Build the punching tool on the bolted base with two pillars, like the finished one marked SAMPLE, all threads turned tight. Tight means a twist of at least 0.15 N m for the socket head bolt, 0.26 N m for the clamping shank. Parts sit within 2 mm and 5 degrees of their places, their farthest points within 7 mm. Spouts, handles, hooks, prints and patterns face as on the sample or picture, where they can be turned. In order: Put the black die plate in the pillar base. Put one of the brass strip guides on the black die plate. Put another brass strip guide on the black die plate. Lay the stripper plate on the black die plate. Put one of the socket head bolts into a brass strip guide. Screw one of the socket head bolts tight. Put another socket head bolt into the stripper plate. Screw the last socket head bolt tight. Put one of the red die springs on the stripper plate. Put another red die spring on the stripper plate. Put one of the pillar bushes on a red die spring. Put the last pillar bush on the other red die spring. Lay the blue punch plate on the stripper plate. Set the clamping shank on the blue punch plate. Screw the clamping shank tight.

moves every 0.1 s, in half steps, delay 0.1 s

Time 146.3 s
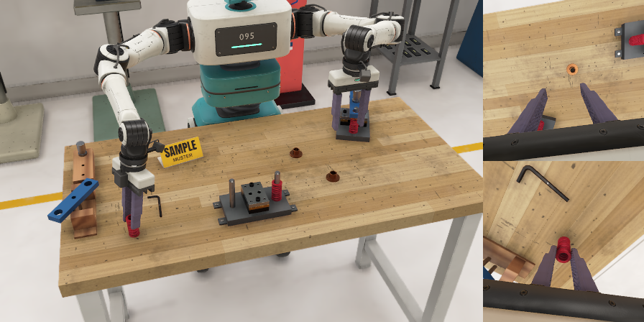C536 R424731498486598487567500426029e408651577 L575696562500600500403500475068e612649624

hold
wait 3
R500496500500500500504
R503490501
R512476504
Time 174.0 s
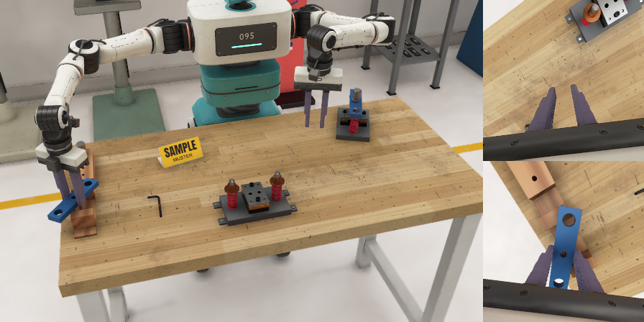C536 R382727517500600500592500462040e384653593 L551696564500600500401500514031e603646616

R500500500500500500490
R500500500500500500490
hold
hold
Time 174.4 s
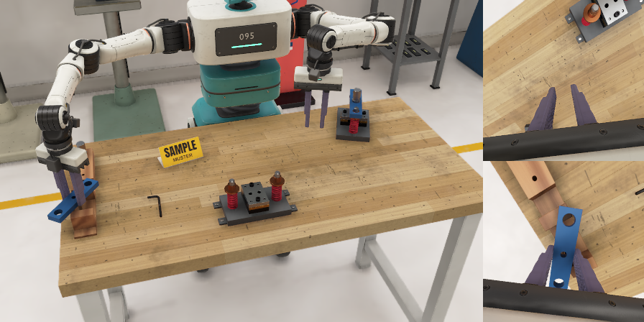C536 R382727518500600500592500462040e384653593 L551696564500600500401500514031e603646616

hold
R500496500500500500504
R503490501
R507470500
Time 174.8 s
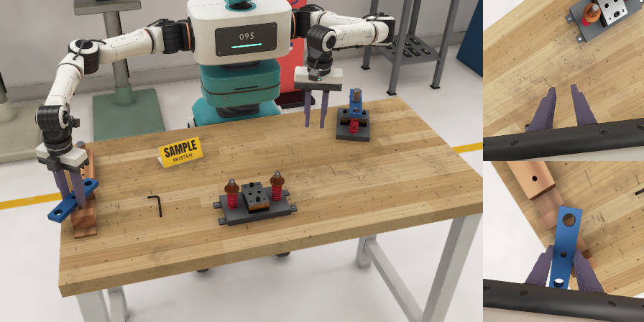C536 R382727518500600500592500462040e384653593 L551697564500600500401500514031e603646616

R517448501500502500500 L501500502
R536432500500506500500
R554424503500512500500
R577434505500516500500
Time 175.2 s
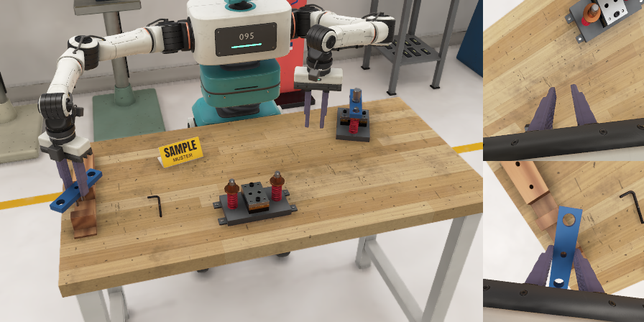C536 R387716518500600500591500458040e384650593 L551697564500600500401500514031e603646616

R594454505500520500500
R604470506500522500500e518478491
R610476507499522498500e523476485
R611480509499524498500e527480483
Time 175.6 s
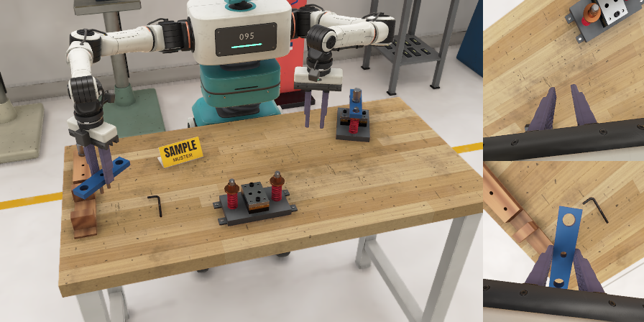C536 R407707519499600500583501445040e387645592 L551697564500600500401500514031e603646616

R613480508500524500500e537482476
R611480506502522499500e545480473
R611480506502524499500e549480473
R611478506499524498500e552478473
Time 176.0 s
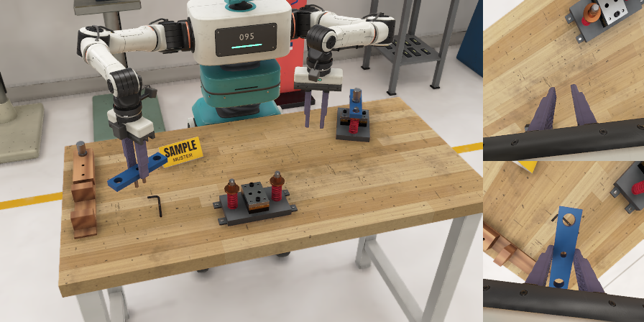C536 R432704520499600500572501431040e395641587 L551697564500600500401500514031e603646616

R613480508499522498500
R611480509500524500500
R610480507500524500500
R610480507500524500500
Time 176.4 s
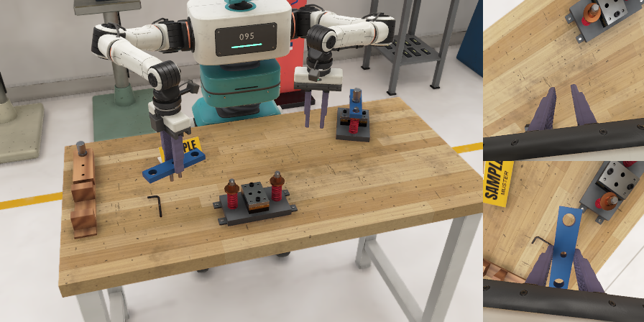C536 R456701522499600500559501419040e407637581 L551697564500600500401500514031e603646616

R611480509499522498500
R613480508499522498500
R611484506500524500500
R609494506500524500500
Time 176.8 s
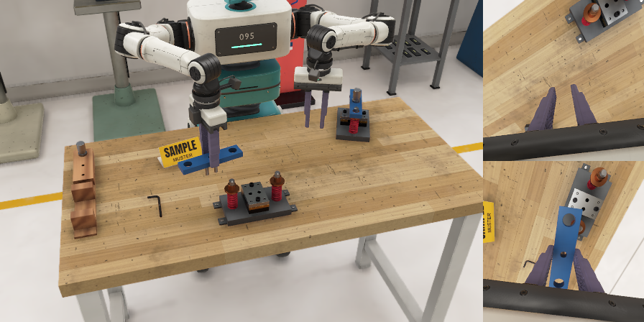C536 R480697523499600500544500410040e425634576 L551697564500600500401500514031e603646616

R604504506499522498500
R590522506499518498500
R573540505500514500500
R545548504500510500500
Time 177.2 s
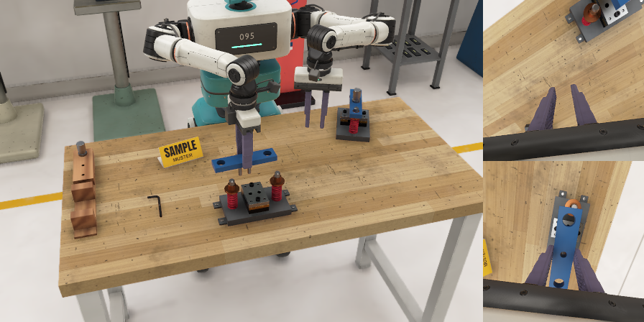C536 R502701524500600500529501404040e444636574 L551697564500600500401500514031e603646616

R524544501499506498500
R509526499
R501510502
R498500501
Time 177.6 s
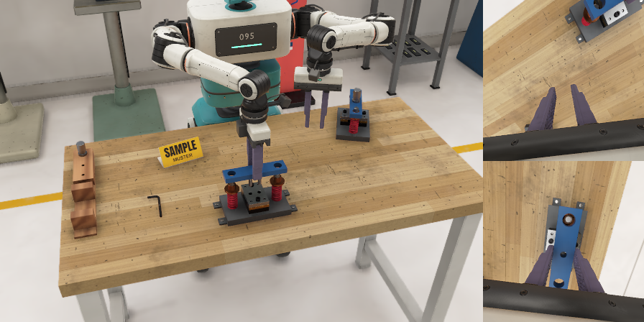C536 R507709524500600500525500403040e450641574 L551697564500600500401500514031e603646616

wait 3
R501494502
hold
hold
R499494503
hold
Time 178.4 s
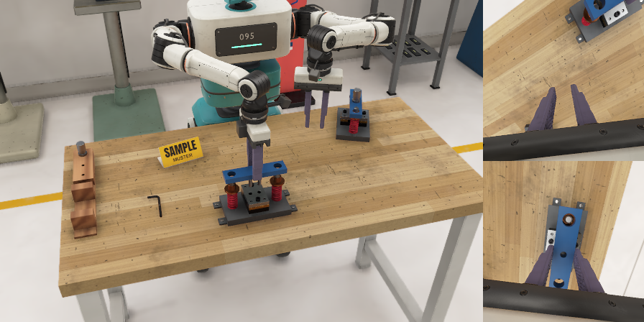C536 R507710525500600500525500403040e449641573 L551697564500600500401500514031e603646616

R501494502
hold
hold
R498498501
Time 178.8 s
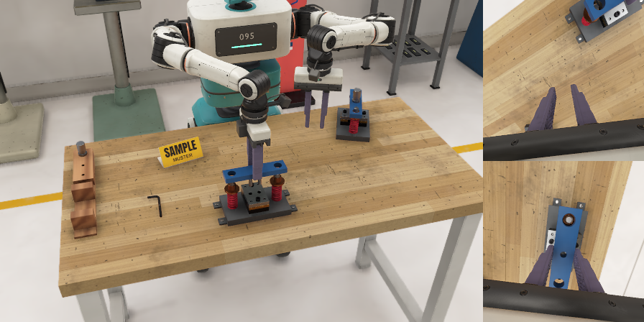C536 R507710525500600500525500403040e449641574 L551697564500600500401500514031e603646616

R498500501
R500504500
R500508500
R500512500498500501500
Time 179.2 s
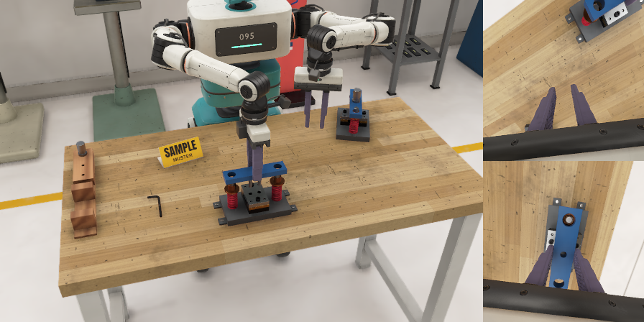C536 R507711525500600500525500403040e449641573 L551697564500600500401500514031e603646616

R500514500e502502499
R501512502e503498501
R499510503
R500508500
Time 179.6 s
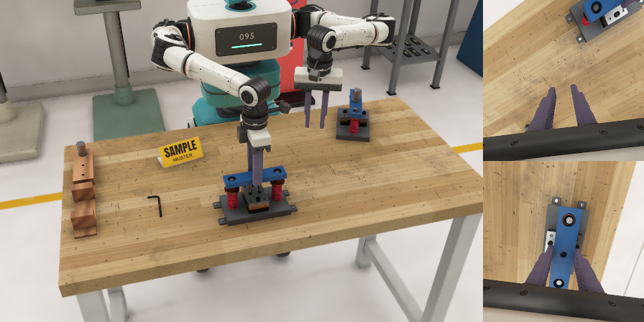C536 R507715525500600500525500403040e449642573 L551697564500600500401500514031e603646616

R500510500
R500510500
R501510502
R501512502
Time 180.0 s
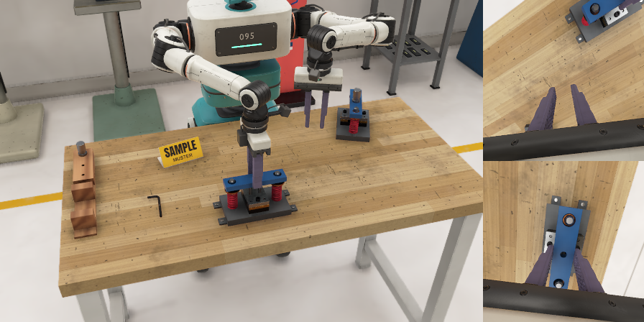C536 R507717525499600499525500403040e449643573 L551697564500600500401500514031e603646616

R501512502
R501510502
R501514502
R501518502
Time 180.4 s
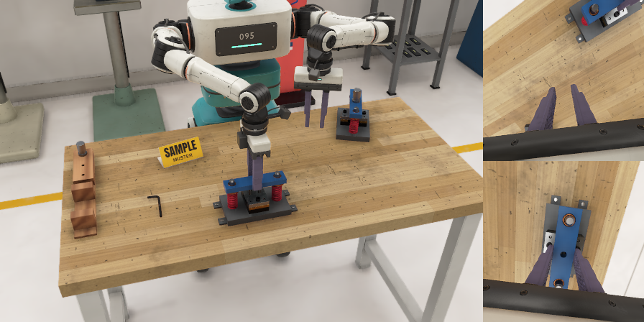C536 R507719525499600499525500403040e449644573 L551696564500600500401500514031e603646616

R501522502
hold
hold
R499512503502500499510
R499502503
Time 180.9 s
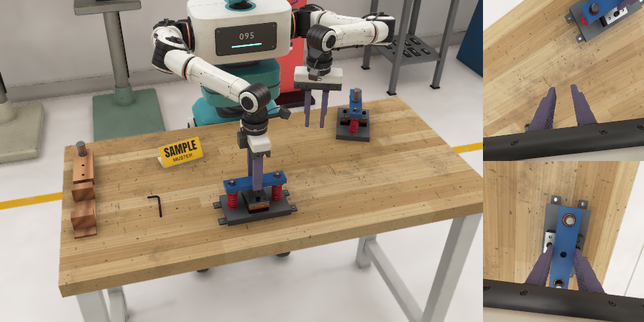C536 R507719525499600499525500403040e450644573 L551697564500600500401500514031e603646616

R501500502
R501498502
hold
hold
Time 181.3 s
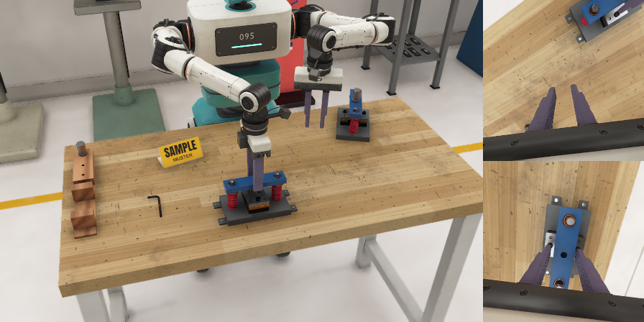C536 R507718525500600500525500403050e449644573 L551697564500600500401500514031e603646616

hold
hold
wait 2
R499504498
hold
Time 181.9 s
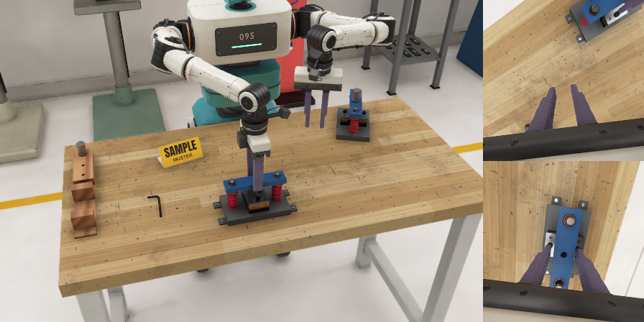C536 R507718525500600500525500403050e449644573 L551697564500600500401500514031e603646616

R499502498
hold
hold
R500494500
R498486501
